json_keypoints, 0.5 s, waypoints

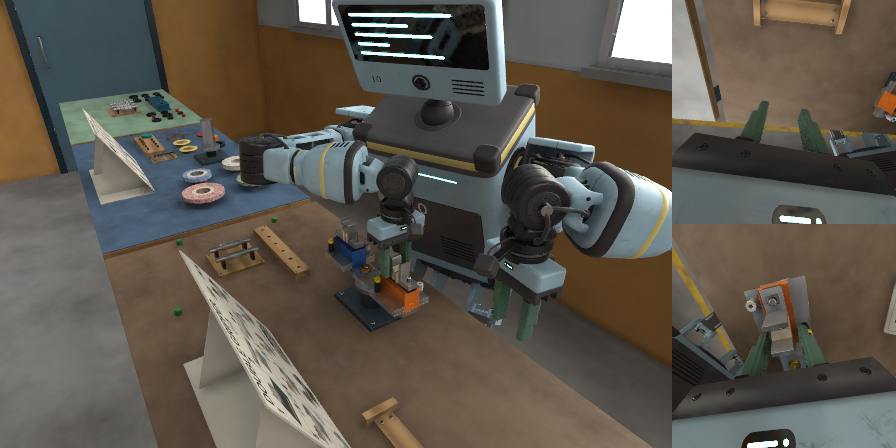R 313 32 152, 0 -1 -100, 94 -35 0, 40. L 433 319 229, 1 1 -100, -47 -88 -1, 43. Base. Camera 1026 478 701, -68 -57 -47, -63 77 -3
{"right": {"points": [312.6, 33.6, 272.0, 284.7, 42.6, 151.9, 340.5, 21.9, 152.1]}, "left": {"points": [431.4, 318.8, 348.8, 418.1, 292.0, 228.4, 447.8, 347.0, 229.1]}, "base": [0.0, 0.0, 0.000]}

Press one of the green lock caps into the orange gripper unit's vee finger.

{"right": {"points": [316.3, 27.7, 322.8, 288.4, 36.7, 202.7, 344.3, 16.0, 202.9]}, "left": {"points": [431.3, 318.8, 348.8, 418.0, 291.9, 228.5, 447.7, 347.0, 229.2]}}
